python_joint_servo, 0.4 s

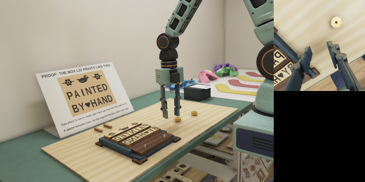R joints 6 19 9 126 -4 36 30, 409 20 78, 0 1 -100, -39 -92 -1, 41. Torso joints 295. Base. Camera -134 728 379, 70 -68 -22, -71 -70 -8
arm.servo_j([0.098, 0.324, 0.164, 2.191, -0.074, 0.633, 0.523])
arm.gripper.move(0.041)
torso.move(0.295)
base.move(0.000, 0.000, 0.000)

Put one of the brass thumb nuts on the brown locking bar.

arm.servo_j([0.304, 0.379, 0.218, 2.130, -0.138, 0.641, -0.032])
